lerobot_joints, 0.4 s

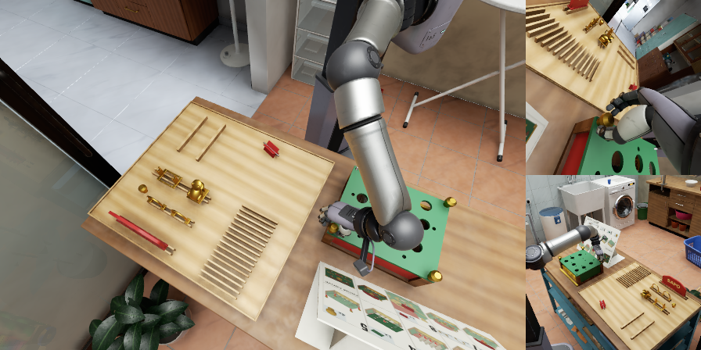R joints 113 62 31 68 106 95 -17, 374 -494 116, 0 1 -100, -98 -21 0, 28, tips 13 18 104, 20 59 105, 5 60 106, -8 34 55. Torso joints 823. Base. Camera 466 -730 748, -43 23 -88, 51 86 -3
{"j1.pos": 112.9, "j2.pos": 62.4, "j3.pos": 30.9, "j4.pos": 67.7, "j5.pos": 105.7, "j6.pos": 95.1, "j7.pos": -17.5, "grip.pos": 35, "thumb_x.pos": 12.9, "thumb_y.pos": 18.3, "thumb_z.pos": 104.5, "index_x.pos": 19.7, "index_y.pos": 59.1, "index_z.pos": 104.9, "middle_x.pos": 5.1, "middle_y.pos": 59.7, "middle_z.pos": 105.6, "ring_x.pos": -8.1, "ring_y.pos": 33.8, "ring_z.pos": 55.2, "t1.pos": 823.0, "forward.pos": 0.0, "left.pos": 0.0, "turn_left.pos": 0.0}

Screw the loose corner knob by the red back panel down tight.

{"j1.pos": 138.3, "j2.pos": 80.4, "j3.pos": 17.4, "j4.pos": 99.5, "j5.pos": 62.7, "j6.pos": 86.0, "j7.pos": -50.9, "grip.pos": 34, "thumb_x.pos": 12.8, "thumb_y.pos": 18.6, "thumb_z.pos": 104.4, "index_x.pos": 19.6, "index_y.pos": 58.6, "index_z.pos": 105.0, "middle_x.pos": 5.1, "middle_y.pos": 60.4, "middle_z.pos": 105.5, "ring_x.pos": -8.1, "ring_y.pos": 33.9, "ring_z.pos": 54.7, "t1.pos": 822.9, "forward.pos": 0.0, "left.pos": -0.2, "turn_left.pos": 0.0}
